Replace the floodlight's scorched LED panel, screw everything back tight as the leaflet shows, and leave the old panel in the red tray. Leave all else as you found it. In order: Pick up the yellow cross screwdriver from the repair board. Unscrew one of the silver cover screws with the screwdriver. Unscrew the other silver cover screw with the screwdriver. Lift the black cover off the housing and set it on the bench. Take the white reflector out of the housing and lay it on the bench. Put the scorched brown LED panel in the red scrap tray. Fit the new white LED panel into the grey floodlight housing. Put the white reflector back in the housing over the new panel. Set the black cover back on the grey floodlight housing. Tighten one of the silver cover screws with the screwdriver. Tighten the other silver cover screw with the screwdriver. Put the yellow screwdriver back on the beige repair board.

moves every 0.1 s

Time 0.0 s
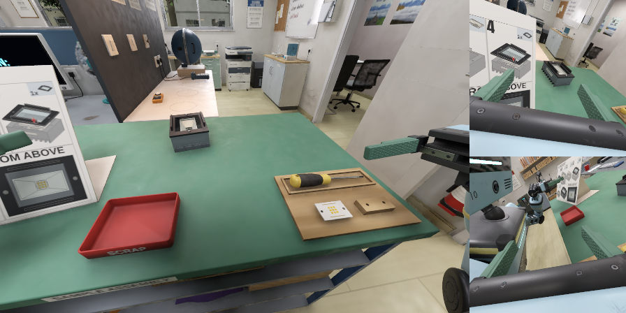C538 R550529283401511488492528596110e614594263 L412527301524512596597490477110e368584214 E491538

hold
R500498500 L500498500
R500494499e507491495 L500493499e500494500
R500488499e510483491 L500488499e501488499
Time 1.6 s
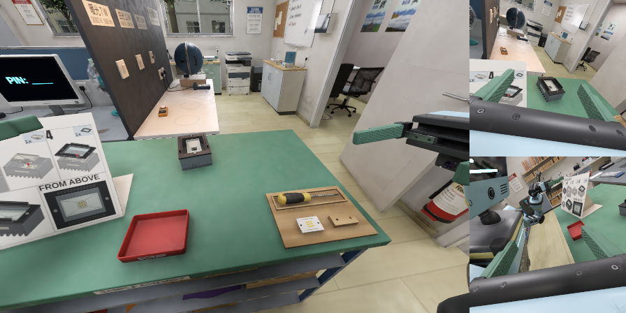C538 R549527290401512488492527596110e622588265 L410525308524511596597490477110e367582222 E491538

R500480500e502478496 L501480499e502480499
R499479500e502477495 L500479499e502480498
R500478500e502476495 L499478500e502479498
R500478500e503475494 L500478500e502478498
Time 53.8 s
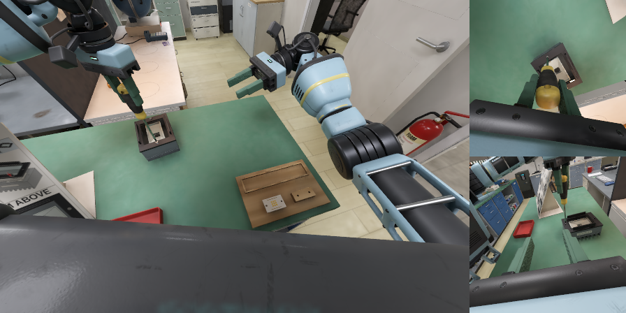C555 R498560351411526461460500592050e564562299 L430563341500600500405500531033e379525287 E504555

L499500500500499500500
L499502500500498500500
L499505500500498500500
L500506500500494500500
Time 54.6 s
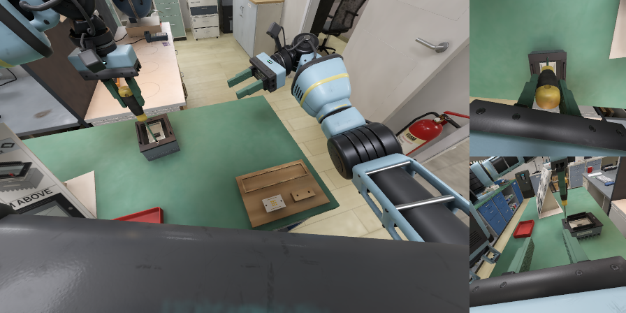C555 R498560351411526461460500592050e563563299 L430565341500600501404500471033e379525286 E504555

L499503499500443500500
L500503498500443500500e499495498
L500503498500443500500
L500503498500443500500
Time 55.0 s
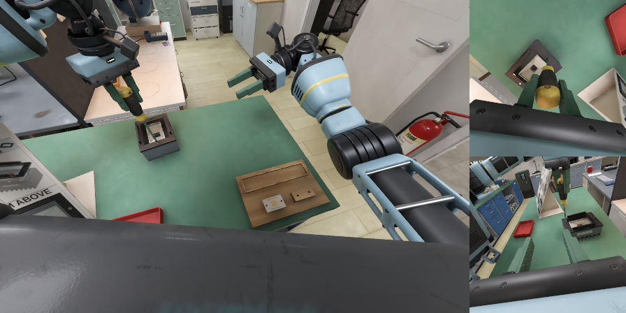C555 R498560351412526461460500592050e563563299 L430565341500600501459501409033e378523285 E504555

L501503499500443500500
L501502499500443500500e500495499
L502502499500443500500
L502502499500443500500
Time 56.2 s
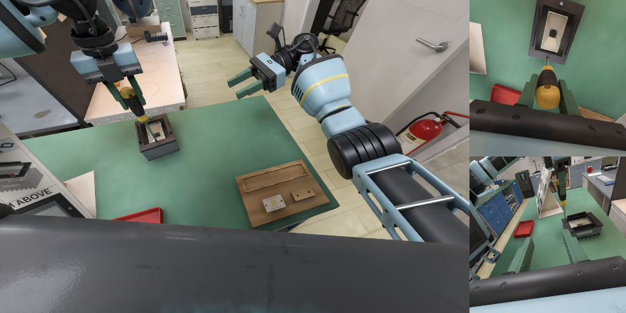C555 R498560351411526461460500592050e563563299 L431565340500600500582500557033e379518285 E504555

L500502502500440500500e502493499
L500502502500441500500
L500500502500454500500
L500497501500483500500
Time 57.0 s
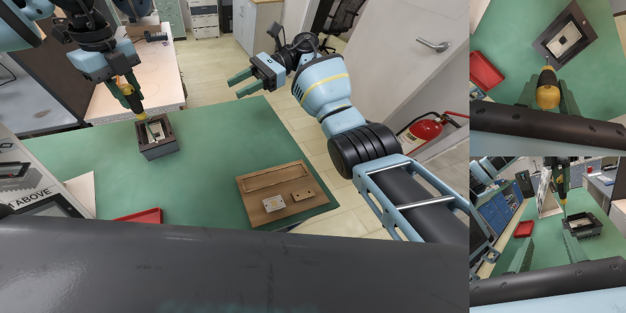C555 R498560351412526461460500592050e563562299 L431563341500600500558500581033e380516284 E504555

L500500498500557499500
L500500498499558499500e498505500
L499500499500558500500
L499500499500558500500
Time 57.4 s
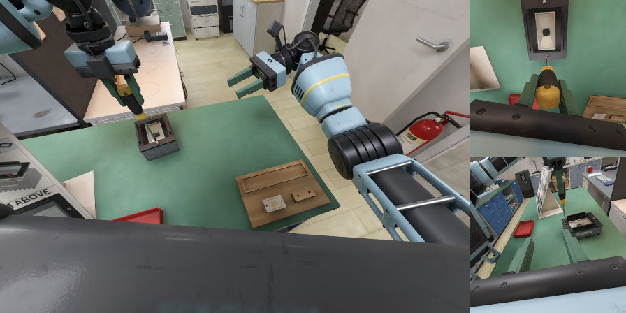C555 R498559351411526461460500592050e564562299 L431563340500600500600500508033e379518284 E504555

L498500499500558500500e498503499
L498500500500558499500
L498500500500558499500
L498500500499558500500e500504501
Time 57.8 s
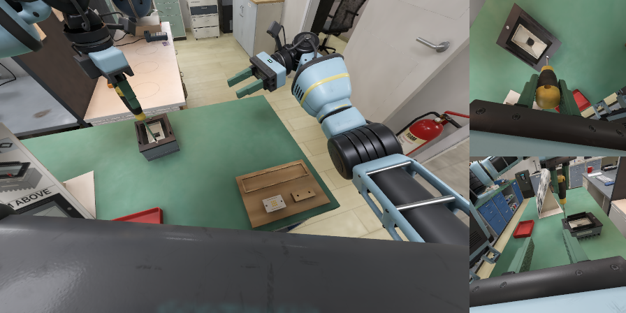C555 R498560351411526461460500592050e563562299 L430563340500600500570500428033e378521284 E504555

L499499501500558500500
L499500502500558500500
L498501501499558500500e500503501
L499500501499558499500
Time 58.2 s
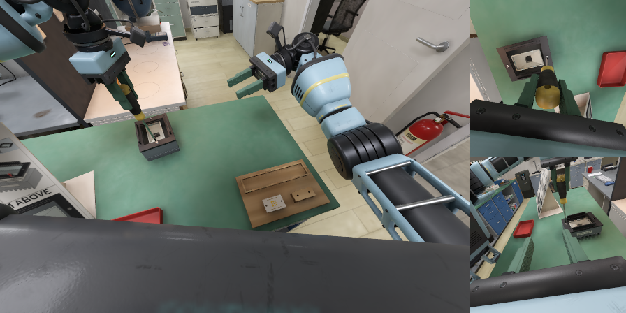C555 R498560351411526461460500592050e563562299 L430563340500600500490500401033e378522285 E504555

L500500502500558499500
L500500502500558500500e501503502
L501499502500558500500
L501500501500558500500
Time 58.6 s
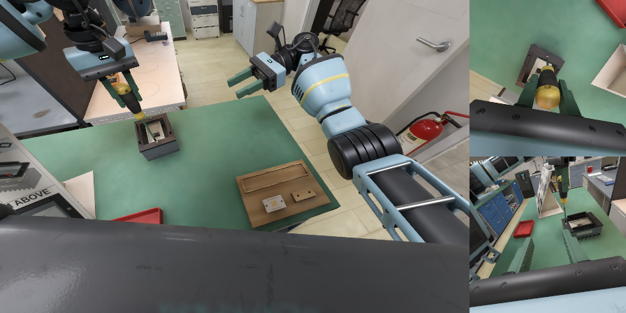C555 R498559351412526461460500592050e563563299 L430563341500600500417500444033e379523286 E504555

L501500501500558500500e501500501
L501500501500558500500
L501499501500547499500
L501501500499524500500
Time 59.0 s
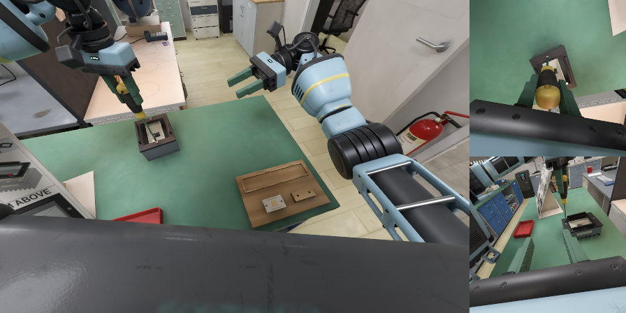C555 R498560351411526461460500592050e563562299 L430563341500600500402500522033e379525286 E504555

L500500500500507500500
hold
L500499500
hold
hold
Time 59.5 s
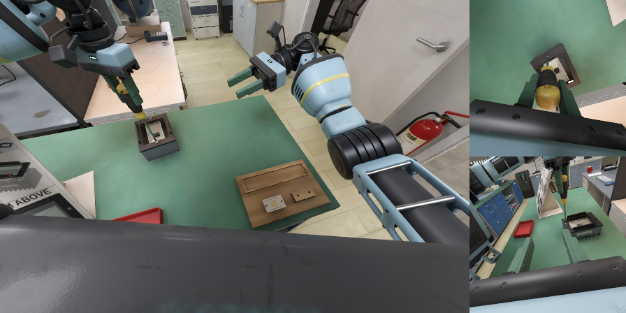C555 R498559351411526461460500592050e563562299 L430563341500600500404500528033e379525286 E504555

hold
L500504500500499500500
L500508500500495500500
L499507499500476500500
L499503499500456500500
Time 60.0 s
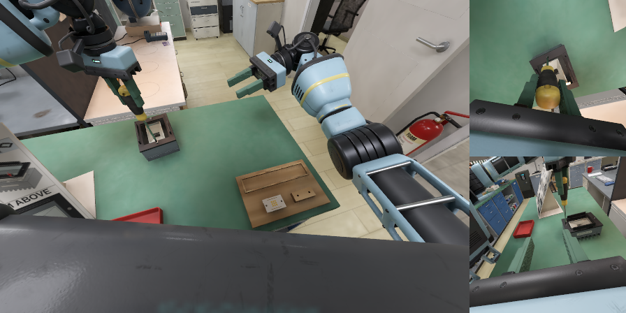C555 R498559351411526461460500592050e563562299 L430564341500600501402500520033e379525286 E504555

L498503499500446500500e499496498
L499503499499444500500
L499503499500444500500
L500503498500445500500
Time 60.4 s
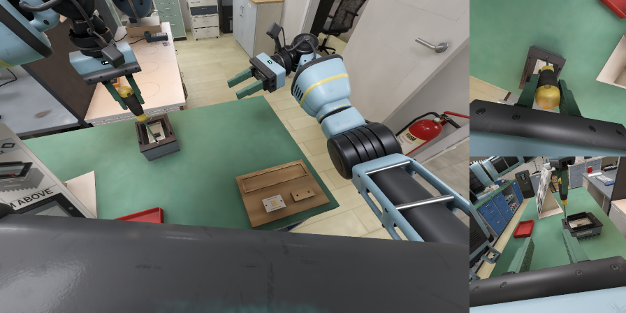C555 R498560351411526461460500592050e563563299 L430565341500600500417500444033e379525286 E504555

L500503498500445500500e498498498
L500503498500444500500
L501503499500444500500
L501503499500445500500e500496499
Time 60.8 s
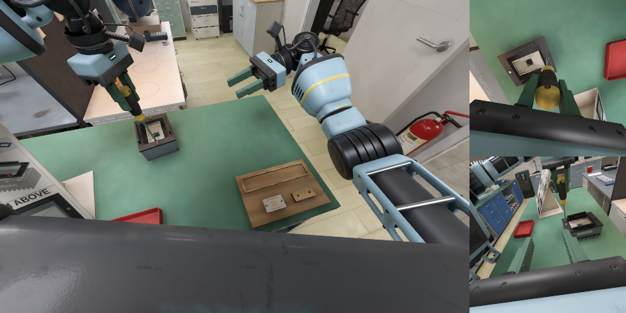C555 R498559351411526461460500592050e563562299 L430564340500600501496501400033e378523285 E504555

L501503499500445500500
L501503499500444500500
L501503500500444500500e499496499
L502503500500444500500
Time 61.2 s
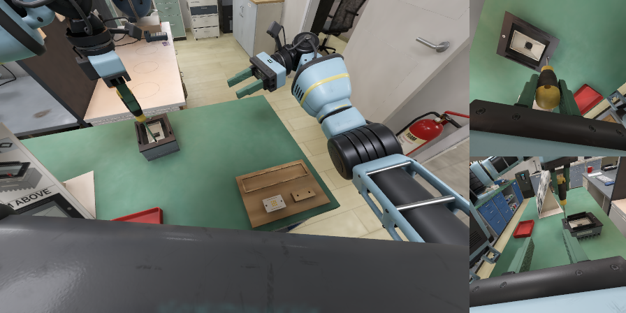C555 R498560351411526461460500592050e563563299 L430564340500600500563500423033e378521285 E504555

L502503500500444500500
L502503500500445500500e502496499
L501503501500445500500
L501503501500444500500
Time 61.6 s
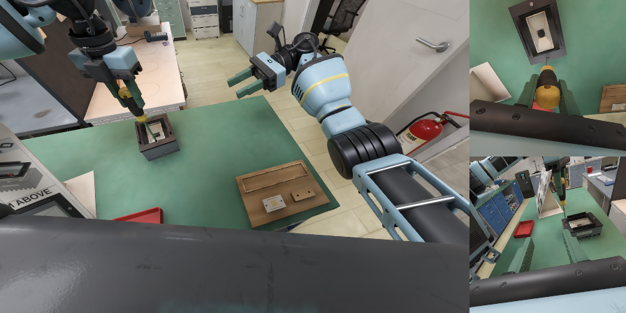C555 R498560351411526461460500592050e563562299 L431565340500600500600500505033e379519285 E504555

L501503502500444500500
L501503502500445500500e502496500
L501503502500445500500
L500503502500444501500
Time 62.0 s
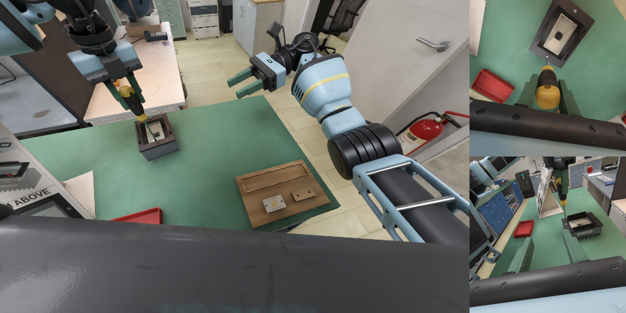C555 R498559351412526461460500592050e563563299 L431564340500600500564500577033e379517284 E504555

L499503502500444501500e501495499
L499503502500444500500
L499503501500444500500
L499503501500448501500e502495500
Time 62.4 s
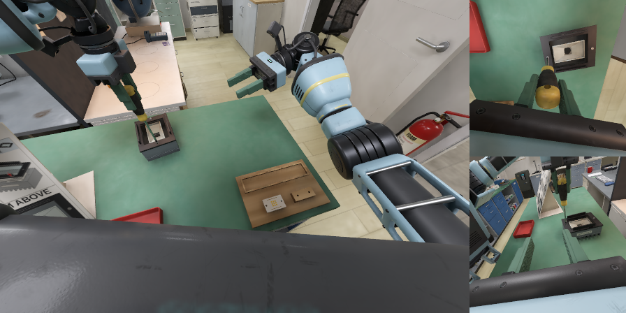C555 R498560351411526461460500592050e563563299 L431564341500600500485500599033e380516284 E504555

L499503501500468501500
L499503501500489500500
L499503500500498500500
hold
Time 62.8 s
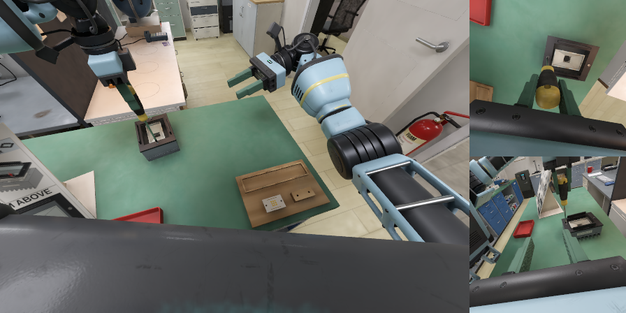C555 R498560351411526461460500592050e563563299 L431565341500600500458500591033e380515284 E504555

hold
L500499500
L500494500499503500500
L500489501500514500500
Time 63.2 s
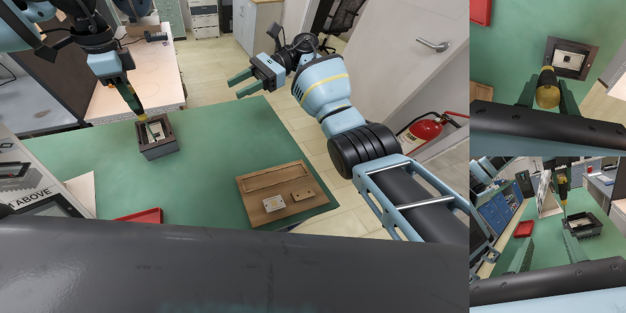C555 R498560351412526461460500592050e563562299 L431564341500600500459500591033e380515284 E504555

L500488501500528500500
L498490504500541500500
L496493508500550500500e503501503
L494496511500552500500e503501503
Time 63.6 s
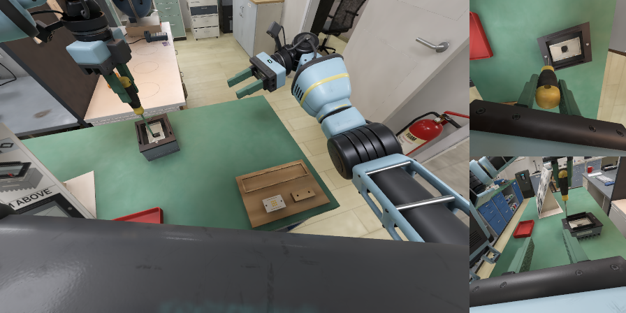C555 R498560351412526461460500592050e563562299 L430559343500600500515500599033e381514285 E504555

L494498512500552500500e504503505
L494499513500552499500e504503505
L493502514500552500500
L492501515500552500500
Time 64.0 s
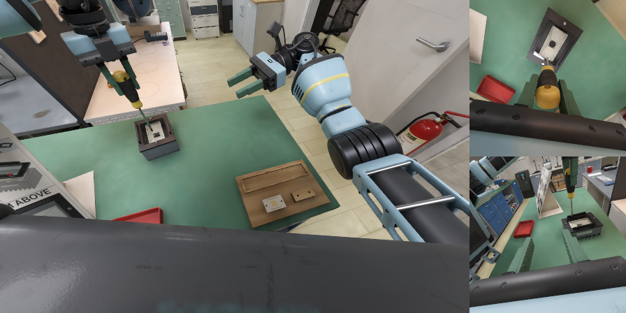C555 R498559351411526461460500592050e563562299 L427559349500600500580500560033e383516287 E504555

L493501515500552499500
L493501515500552499500
L493500515500552500500
L492501515500552500500e507501506
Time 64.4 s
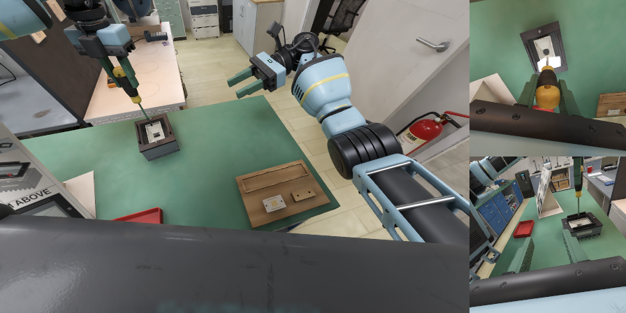C555 R498560351411526461460500592050e564562299 L424559354500600500600500495033e386519290 E504555

L493501514500553499500e508500506
L493501514500552499500
L493501514500551500500
L493501514500550500500
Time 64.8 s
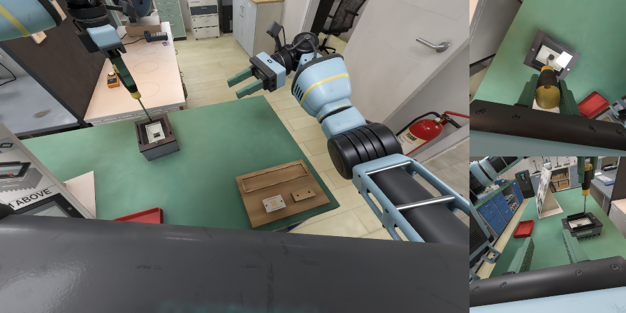C555 R498560351411526461460500592050e563562299 L421560362500600500560500420033e390520293 E504555

L493500514500551499500
L494500513500552499500
L494500512500552499500
L495501511500552499500
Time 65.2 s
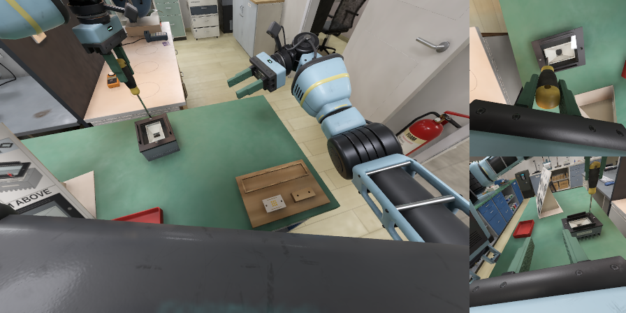C555 R498560351412526461460500592050e563562299 L418560367500600499497499400033e394521297 E504555

L495501510501552500500
L496500509501552500500
L496500508500552499500
L496500507500552499500e508498505
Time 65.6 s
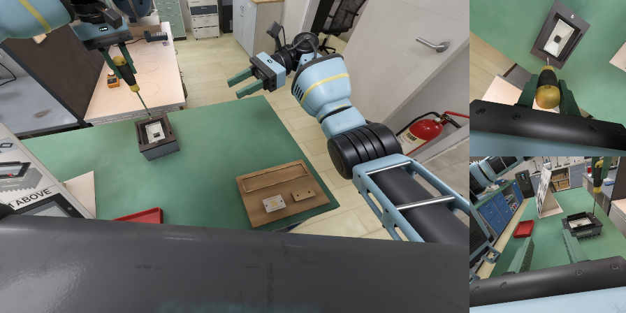C555 R498560351412526461460500592050e563562299 L416560371500600500427500431033e397522299 E504555

L497500507500545500500e508498503
L497500506500536500500e507500502
L498500503500521500500e504499502
L499500501500508500500
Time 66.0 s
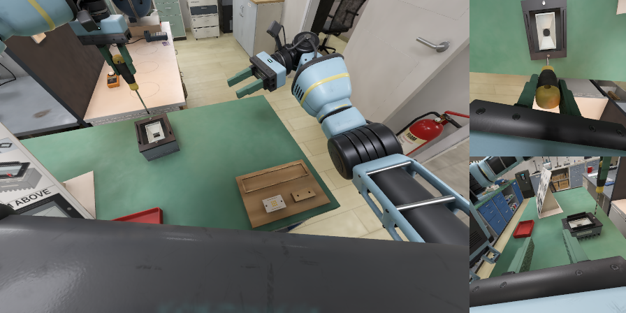C555 R498559351411526461460500592050e563562299 L414560373500600500401500487033e400521300 E504555

L500499500
hold
hold
hold
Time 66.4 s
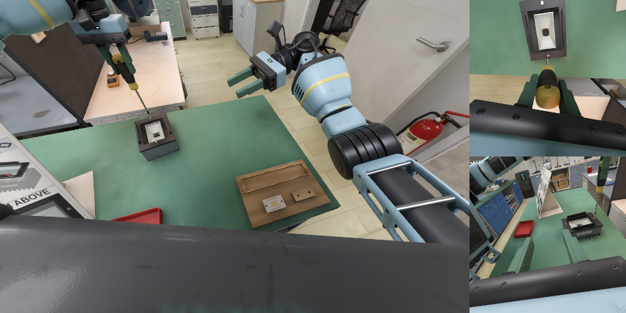C555 R498559351411526461460500592050e564562299 L414559373500600500401500489033e400521300 E504555

L499506499
L499512498
L499512499
L499509499500496500500
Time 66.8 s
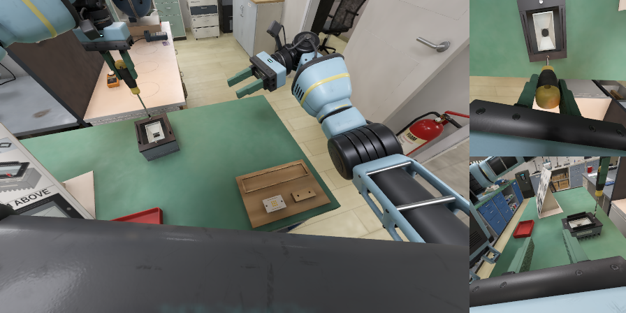C555 R498559351411526461460500592050e564562299 L414564373500600500401500488033e398523299 E504555

L499508499500476500500
L499506499500455501500
L499505499500446501500
L499505499500444500500
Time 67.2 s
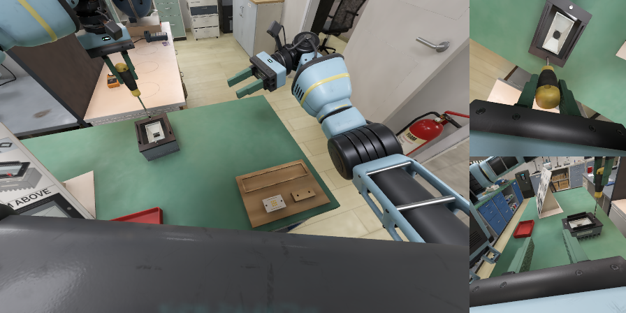C555 R498559351411526461460500592050e563563299 L413565372499600500429500430033e397524299 E504555

L499505499500443500500
L500505499499443500500
L500505499499443500500
L501505499500444501500
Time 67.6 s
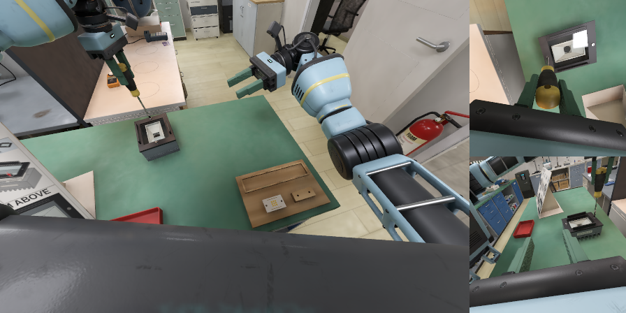C555 R498559351411526461460500592050e563563299 L413565372500600500506500400033e396524299 E504555

L501505499500444501500e497498497
L501505499500443500500e498496499
L501505500500443500500
L502505500500443500500
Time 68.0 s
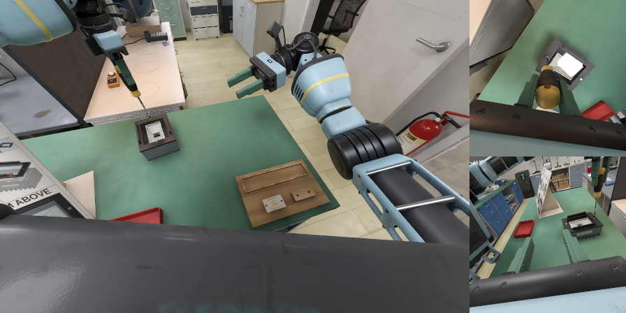C555 R498560351411526461460500592050e563563299 L414565371500600500579500439033e396522298 E504555

L502505500500443501500
L502505501500443500500
L501505502499443500500
L501505502499442500500
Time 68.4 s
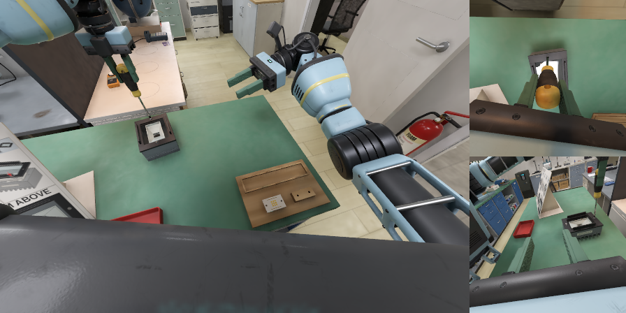C555 R498559351411526461460500592050e563563299 L415565372500600500600500509033e396522298 E504555

L502505502500441501500
L501505502500441501500
L500505502500441500500
L500505503500440500500
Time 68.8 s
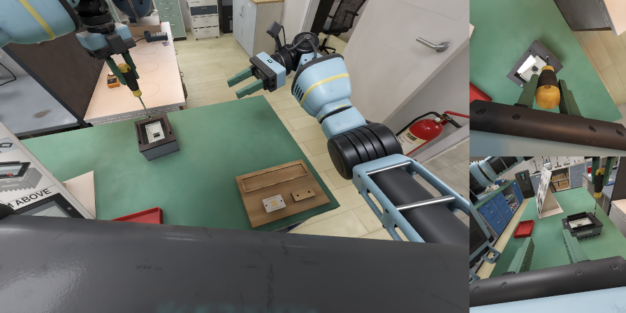C555 R498559351411526461460500592050e563563299 L415565372500600500546500589033e397522299 E504555

L500505503499440501500e504497500
L500505503499440501500
L499505502500450501500
L499505501500473500500
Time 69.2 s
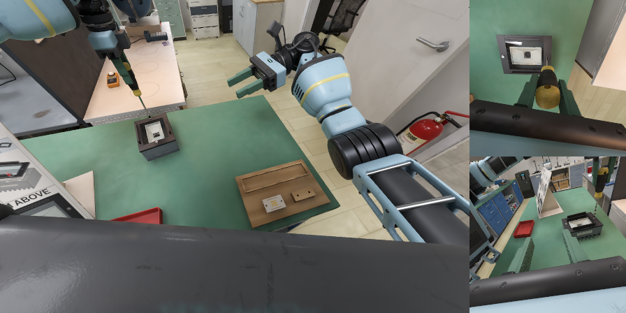C555 R498559351411526461460500592050e563563299 L415565373499600500470500596033e398520299 E504555

hold
hold
hold
L500500500500506500500
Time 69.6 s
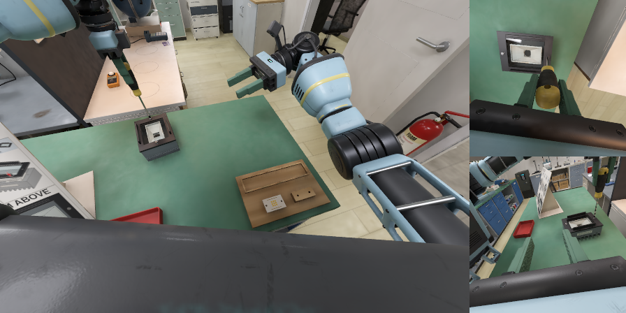C555 R498559351411526461460500592050e563562299 L415565373499600500469500595033e398520299 E504555

L500496499500514499500
L500495499500532499500
L500497498500549499500
L501500498500557499500
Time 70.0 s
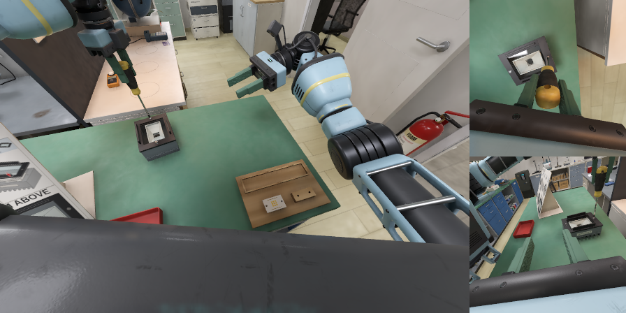C555 R498559351411526461460500592050e564562299 L415563372500600499524500597033e398520299 E504555

L500500499500558499500
L500500498500558500500
L500500498500558499500
L499500498500558499500
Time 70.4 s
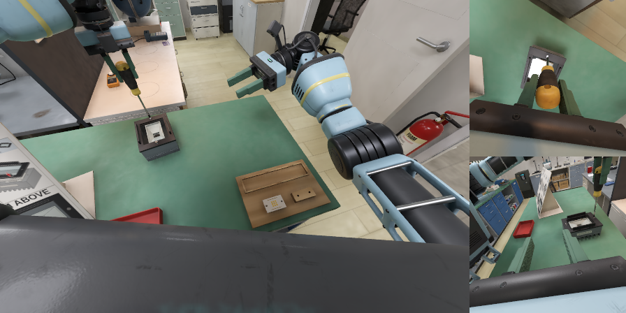C555 R498559351411526461460500592050e564562299 L415563371500600499590500544033e397521298 E504555

L498500499500558499500e498500498
L499500499500558499500
L499500500500558499500
L498501500500558499500
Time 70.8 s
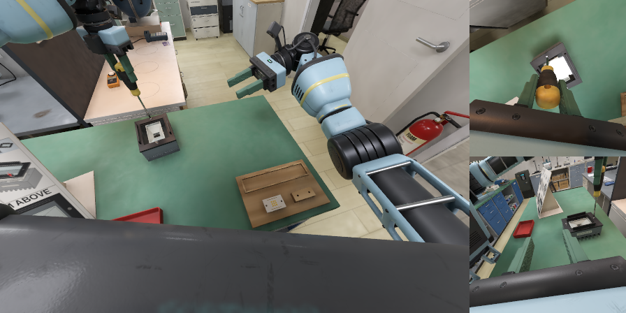C555 R498560351411526461460500592050e563562299 L415564371500600499591500459033e396522298 E504555

L498500500500558499500
L498500500500558499500
L498500501500558499500
L498500502500558499500
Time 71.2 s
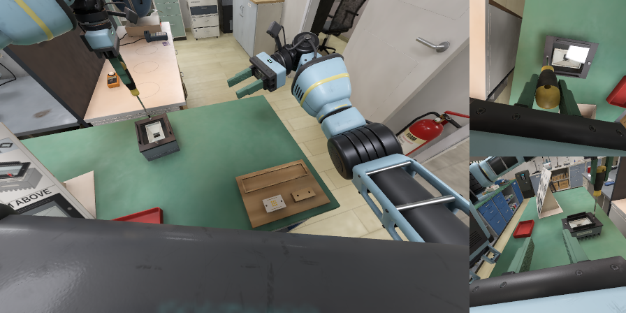C555 R498560351411526461460500592050e563562299 L414564371500600499527500404033e396523298 E504555

L499500502500558499500e502497500
L500500502500558499500
L500499502500558499500
L500500502500558499500
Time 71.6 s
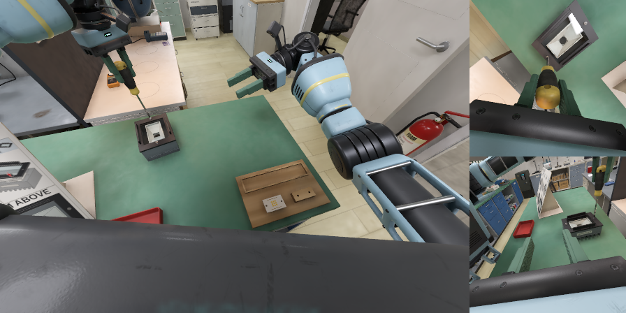C555 R498559351411526461460500592050e563562299 L413563372500600500443500418033e397523299 E504555

L501500501500558499500
L502500501500558499500
L501500501500554500500
L500500501500534500500
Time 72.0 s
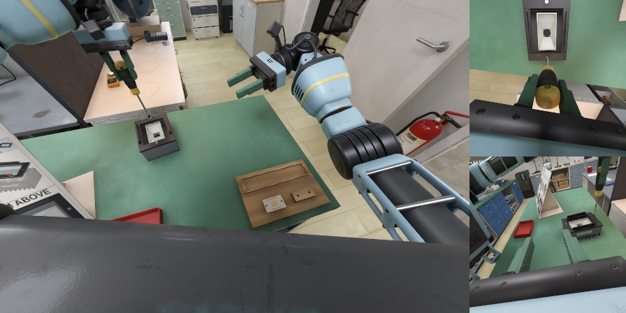C555 R498559351411526461460500592050e563562299 L414564373499600499401499484033e398523299 E504555

hold
hold
L500500500500500500500
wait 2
L501500500500499500500
L501500500500498500500
